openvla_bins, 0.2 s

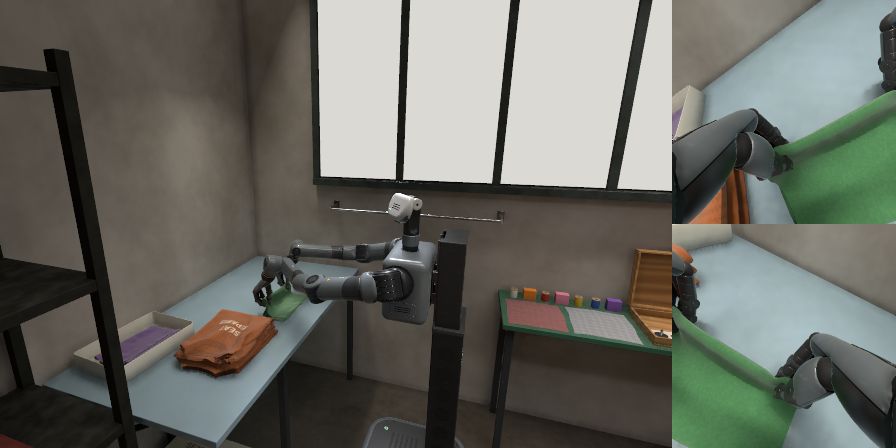R -268 332 1955, 18 98 -8, -92 20 34, 0, tips 16 37 124, 24 52 126, 6 53 125, -13 49 119. L -327 372 1782, 27 93 24, 92 -18 -34, 0, tips 16 -43 124, 24 -57 126, 6 -57 124, -13 -52 120. Base. Camera 1680, -1 -97 -26

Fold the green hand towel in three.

124 137 132 127 128 125 0 128 128 128 128 128 128 128 128 128 128 128 128 124 138 131 128 129 125 0 128 128 128 128 128 128 128 128 128 128 128 128 128 128 128
